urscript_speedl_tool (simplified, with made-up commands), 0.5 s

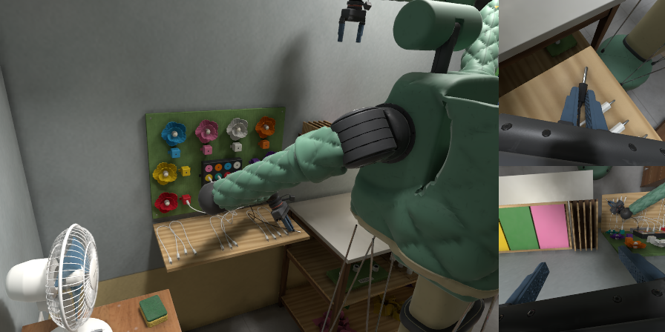R 447 23 1577, 0 100 0, -83 0 -56, 110. L 247 889 1379, 55 81 -21, -37 1 -93, 12. Base. Camera 906, 2 38 92, 100 -5 0

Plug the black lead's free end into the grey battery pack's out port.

right: speedl(in_tool([0.000, 0.000, 0.000, 0.00, 0.00, 0.00]), a=5)
right: rq_move(0)
left: speedl(in_tool([0.020, 0.000, -0.034, -0.18, -0.12, 0.20]), a=5)
left: rq_move(255)
set_base([0.000, 0.000, 0.000])
